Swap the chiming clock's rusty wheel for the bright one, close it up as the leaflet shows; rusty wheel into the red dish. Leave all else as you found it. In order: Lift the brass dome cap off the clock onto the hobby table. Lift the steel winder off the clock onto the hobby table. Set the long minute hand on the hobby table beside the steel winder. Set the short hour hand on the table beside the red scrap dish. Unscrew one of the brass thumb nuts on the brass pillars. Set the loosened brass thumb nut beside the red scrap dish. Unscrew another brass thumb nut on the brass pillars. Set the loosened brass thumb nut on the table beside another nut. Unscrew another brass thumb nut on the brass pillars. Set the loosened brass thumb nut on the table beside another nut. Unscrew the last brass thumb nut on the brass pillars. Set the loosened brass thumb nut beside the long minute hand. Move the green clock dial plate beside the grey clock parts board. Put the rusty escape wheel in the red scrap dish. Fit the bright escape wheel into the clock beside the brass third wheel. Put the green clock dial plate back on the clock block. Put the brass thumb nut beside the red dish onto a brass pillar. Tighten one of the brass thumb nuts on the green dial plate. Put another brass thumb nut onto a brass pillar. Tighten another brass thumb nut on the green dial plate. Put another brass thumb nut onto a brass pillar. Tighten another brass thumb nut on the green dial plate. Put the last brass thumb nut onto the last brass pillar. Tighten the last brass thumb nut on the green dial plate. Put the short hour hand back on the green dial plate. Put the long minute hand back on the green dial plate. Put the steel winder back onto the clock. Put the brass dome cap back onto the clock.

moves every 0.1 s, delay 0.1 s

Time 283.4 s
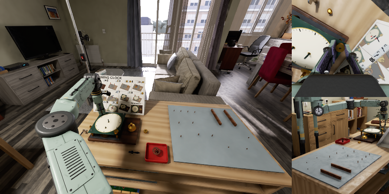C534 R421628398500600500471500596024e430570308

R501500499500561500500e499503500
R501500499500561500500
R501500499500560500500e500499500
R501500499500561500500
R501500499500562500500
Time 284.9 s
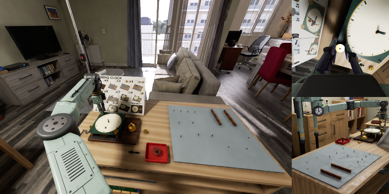C534 R421628398500600500516500401024e430573308

R500500500500561500500
R500500500500561500500
R500500500500561500500e499502498
R500500500500558500515
R501500500500537500509
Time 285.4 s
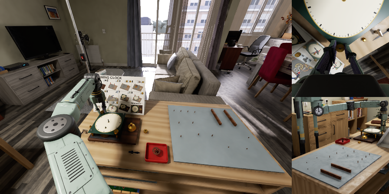C534 R421628398500600500419500441024e430574308

R500500500500512500500
R499500500500479500500e500497498
R500500500500454500500
R500500500500443500500
R501500500500442500500e500499498
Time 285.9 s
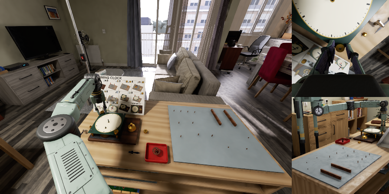C533 R421628398500600500419500441033e430574308

R500500500500441500500
R500500500500441500500e501497501
R500500500500439500500
R500500500500441500500
R500500500500441500500e500498499
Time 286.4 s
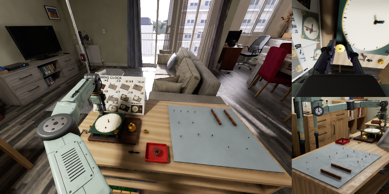C534 R421628398500600500513500401033e430573308

R500500500500440500500
R500499500500442500500e500496499
R501500500500441500500
R500500500500439500500
R501501500500441500500e501497501
